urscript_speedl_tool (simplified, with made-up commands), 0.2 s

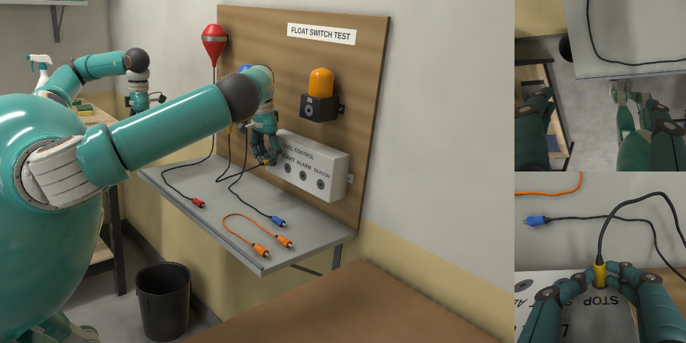R 46 420 1129, 14 98 11, -61 0 79, 13, tips 0 -15 144, 12 15 146, -12 14 146. L -339 415 1262, 0 100 0, 49 0 -87, 126, tips 0 75 145, 12 -74 147, -12 -74 147. Base. Camera 545, 2 38 93, 100 -4 0

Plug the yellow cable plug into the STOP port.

right: speedl(in_tool([0.003, -0.001, -0.010, 0.00, 0.00, 0.00]), a=5)
right: rq_move(221)
right: set_thumb([0.000, -0.014, 0.003])
right: set_index([0.000, 0.021, 0.002])
right: set_middle([0.000, 0.021, 0.002])
left: speedl(in_tool([0.000, 0.000, 0.000, 0.00, 0.00, 0.00]), a=5)
left: rq_move(0)
left: set_thumb([0.000, 0.000, 0.000])
left: set_index([0.000, 0.000, 0.000])
left: set_middle([0.000, 0.000, 0.000])
set_base([0.000, 0.000, 0.00])
